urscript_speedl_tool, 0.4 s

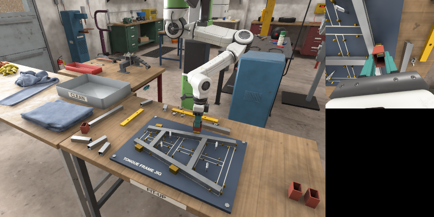R 179 561 818, 0 100 0, 30 0 95, 30. Base. Camera 658, -1 50 87, 100 1 0

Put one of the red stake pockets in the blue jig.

speedl(in_tool([0.000, -0.001, 0.024, 0.02, -0.01, 0.00]), a=5)
rq_move(255)
set_base([0.000, 0.000, 0.000])
